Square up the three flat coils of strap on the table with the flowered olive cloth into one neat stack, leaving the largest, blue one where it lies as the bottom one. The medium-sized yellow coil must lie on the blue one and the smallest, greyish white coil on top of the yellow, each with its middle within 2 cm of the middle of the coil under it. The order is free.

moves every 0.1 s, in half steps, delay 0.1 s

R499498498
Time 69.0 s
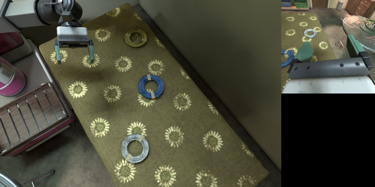C571 R447632325517522404409466476094e414627373

R501500504
R506504511
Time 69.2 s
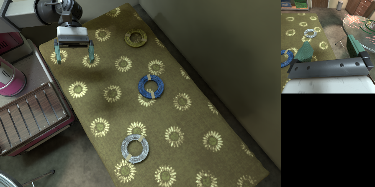C571 R447632325517522404409465476094e414627373

R516510528502496499500
R528520545504490501500
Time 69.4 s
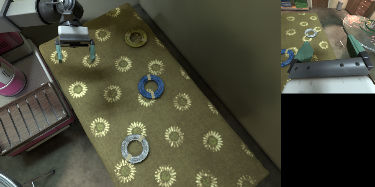C571 R449633328518522404409466475094e415628375

R539528563509482501500
R544536572513474502500
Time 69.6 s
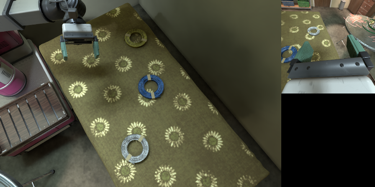C571 R453637334523525406411466469094e416629380

R544540574518468502500
R544542574518466502500
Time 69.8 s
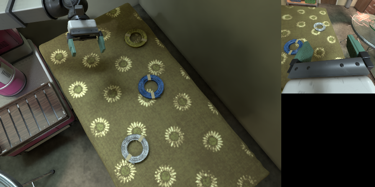C571 R456640340530528409414467461094e416630383

R544542574518466502500
R544544574518466502500
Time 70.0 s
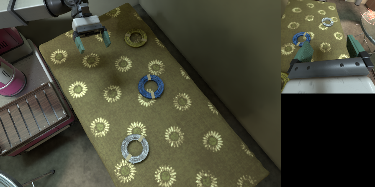C571 R461644348541534415420469449094e416631387

R542546572518464502500
R541546570517464500500
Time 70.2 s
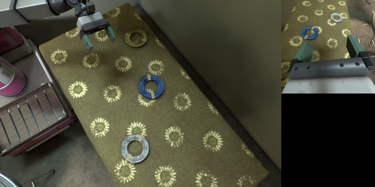C571 R465649355550540423427471438094e416633391

R542546572518466502500
R542548572518466502492
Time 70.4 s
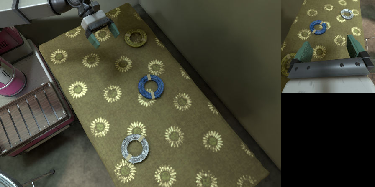C571 R470654363559544432435475428094e416636393

R541548570518466502500
R539548569518466502472
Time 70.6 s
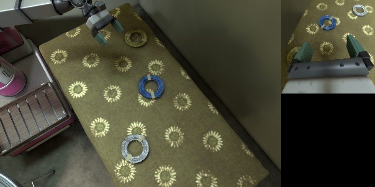C571 R474659370566548442445479419094e417638396

R539548571518464502500
R537550572518464502490
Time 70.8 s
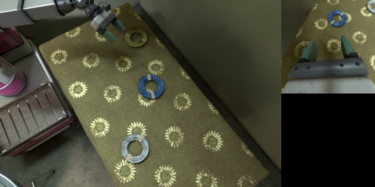C571 R478664378571552453455484412066e418641398

R537550572518466502500
R537550570518466502500
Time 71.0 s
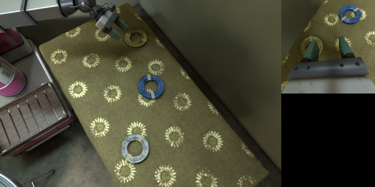C571 R482670385576555466466489407056e419644399

R539552569515468501500
R539554569513472502500
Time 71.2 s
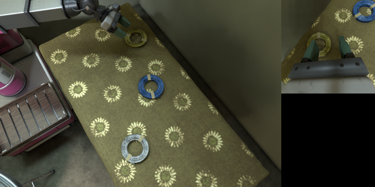C571 R486675393579557478477494403056e422648400

R534548562511480501500
R528540550507488502500
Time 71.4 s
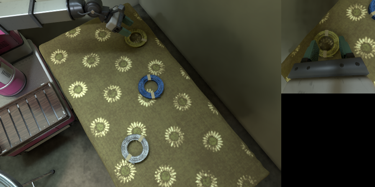C571 R490681400580558488486498401056e425653402

R521528535
R514516523
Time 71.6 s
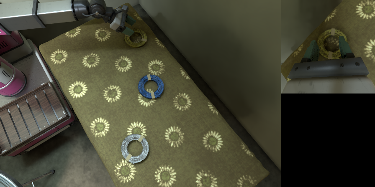C571 R493685405580559491489500401056e428656405

R506508511
hold
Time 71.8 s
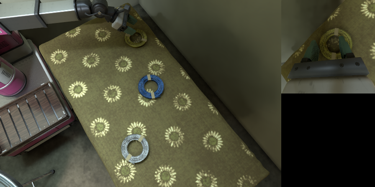C571 R494687407580559491490500401056e430658407

hold
hold
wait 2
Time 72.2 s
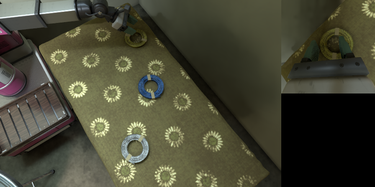C571 R494687407580559492490500401056e430659407

R499494496
hold
hold
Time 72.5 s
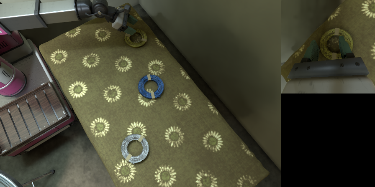C571 R494687407580559492490500401056e430658407

hold
R505500502
R511504507
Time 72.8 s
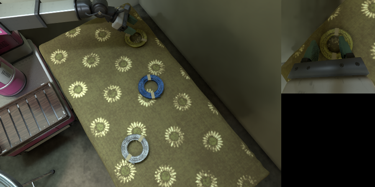C571 R494687407580559492490500401056e430658407

R520514516
R526522521
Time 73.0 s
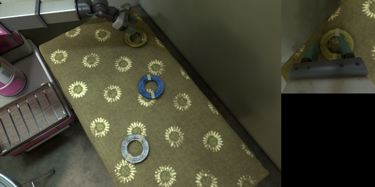C571 R496688408580559492490500401056e432660409

R526530521
R521532518
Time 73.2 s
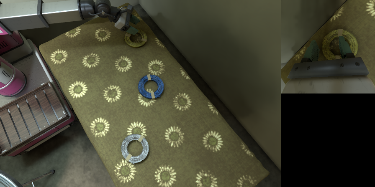C571 R498690410580559491490500401056e434661410

R513530513
R508524506
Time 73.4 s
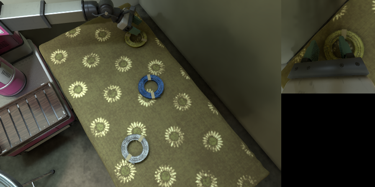C571 R500693412580559491490500401056e436664412

R503516501499498498500
R500510500
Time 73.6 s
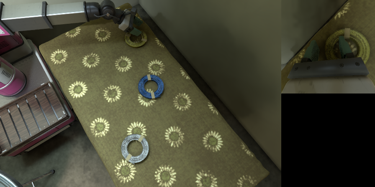C571 R502697413580559492490500401056e437668412

hold
hold
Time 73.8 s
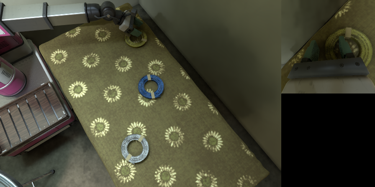C571 R502698413581558492490500400056e437668412

R499496498501500502460
hold
